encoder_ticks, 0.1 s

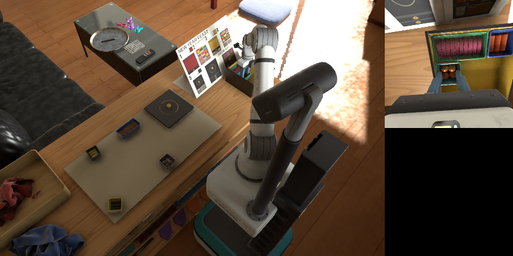R joints 47 46 88 0 46 -47, 474 -444 103, 0 -1 -100, 1 -100 1, 34. Torso joints 494. Base. Camera -212 643 1308, 42 -41 -81, -70 -71 0
2581,2568,3052,2043,2567,1512,34,494,0,0,2048

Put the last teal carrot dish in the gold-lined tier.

2581,2573,3054,2043,2558,1512,38,494,0,0,2048
